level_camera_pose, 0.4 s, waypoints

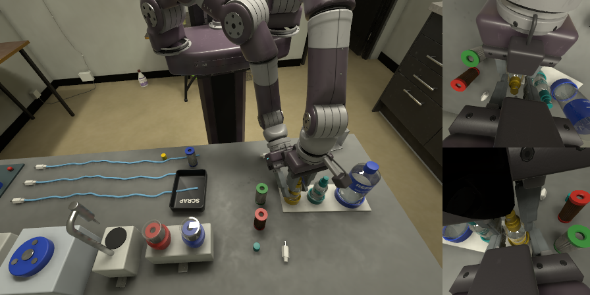R 174 541 296, 24 54 -80, -95 -1 -30, 47. L 176 499 296, -1 100 0, 96 1 27, 34. Base. Camera 596, -5 75 66, 100 7 0
R543635324524554420405499470047 L544625324499600500596501527034 B500500500

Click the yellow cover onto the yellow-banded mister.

R542633328524554420405499470047 L544618324
